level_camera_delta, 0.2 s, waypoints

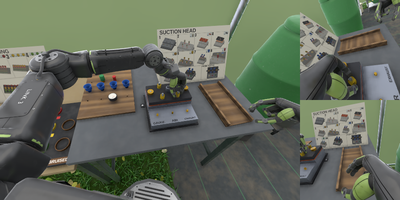R 419 405 275, -71 70 9, 10 -2 99, 37, tips 15 21 124, 23 73 125, 7 73 125, -10 40 66, -21 39 59. L 128 407 395, 13 97 -22, -85 0 -53, 11, tips 15 -28 124, 16 -62 126, 6 -45 62, -10 -43 56, -22 -42 51. Base. Head 10 49. Camera 509, 0 75 66, 100 0 0

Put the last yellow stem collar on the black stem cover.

R500500500500500500501t500500500m500500500r500500500l499500499 L500500500500500500506t500503500i499494499m500502505r500503505l501503504 B500500500
